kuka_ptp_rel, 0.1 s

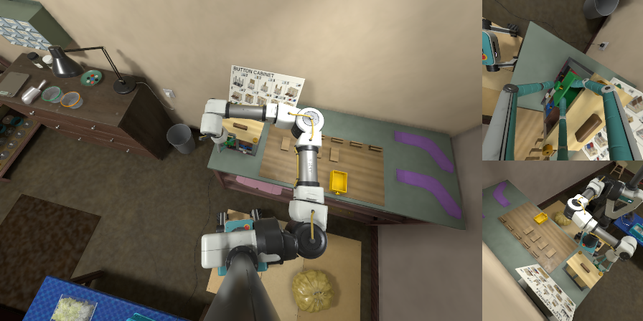R joints 100 17 -94 94 -99 93 -80, 542 32 153, 24 -14 -96, 89 -36 27, 37, tips 0 -26 199, 22 11 200, -20 12 199. Torso joints 331. Base. Camera 97 -8 1032, 35 -3 -94, -9 -100 0

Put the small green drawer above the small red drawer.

GRIP(42.5)
SET_thumb({thumb_x 0.0, thumb_y -1.4, thumb_z 1.1})
